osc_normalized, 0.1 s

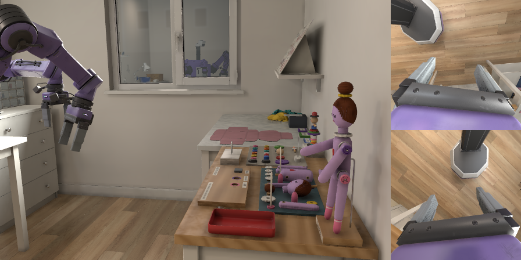R 375 -177 181, -36 0 -93, -13 99 5, 94. L 414 171 205, 0 0 -100, 87 50 0, 94. Base. Camera 113 -1375 438, 52 83 -19, 85 -53 -2

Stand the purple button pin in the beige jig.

[0.045, 0.007, 0.027, -0.011, -0.110, -0.062, -1.00, 0.000, 0.000, 0.000, 0.000, 0.000, 0.000, -1.00, 0.000, 0.000, 0.000]
